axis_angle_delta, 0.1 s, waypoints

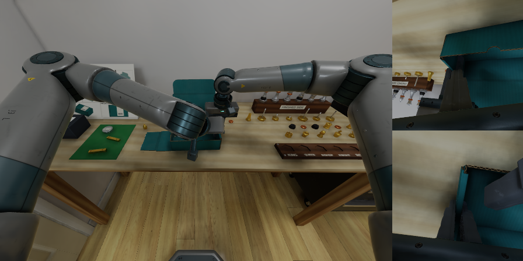R 611 -102 31, 8 0 -100, -3 100 0, 9. L 549 -68 107, 67 -34 -66, 23 94 -24, 0. Base. Head 0 40. Camera 141 0 451, 76 0 -65, 0 -100 0

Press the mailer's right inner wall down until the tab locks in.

right position: 0.0 0.0 0.0; rotation: 0.69 -0.30 0.66 0.3; gripper: 0.9
left position: 0.1 -3.0 -1.7; rotation: -0.51 -0.81 -0.29 3.6
base: 0.0 0.0 0.0
head: -0.8 -0.2
